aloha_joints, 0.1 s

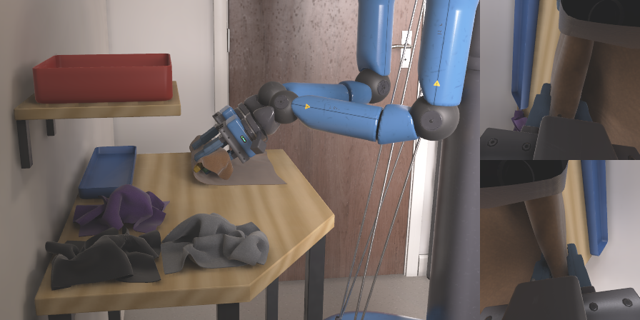R joints -21 -9 105 -19 -43 -63, 544 -87 31, 82 8 -57, 57 0 82, 22. L joints -31 -5 101 -28 -47 -52, 544 27 31, 82 -9 -57, -57 0 -82, 27. Torso joints 681. Base. Camera 638 1354 402, -13 -96 -27, -99 13 0
[-0.540, -0.080, 1.760, -0.492, -0.820, -0.902, 0.29, -0.375, -0.152, 1.827, -0.335, -0.752, -1.104, 0.24, 0.681, 0.000, 0.000, 0.000]

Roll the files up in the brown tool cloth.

[-0.567, -0.111, 1.717, -0.695, -0.681, -0.726, 0.25, -0.395, -0.185, 1.787, -0.502, -0.582, -0.954, 0.20, 0.681, 0.000, 0.000, 0.000]
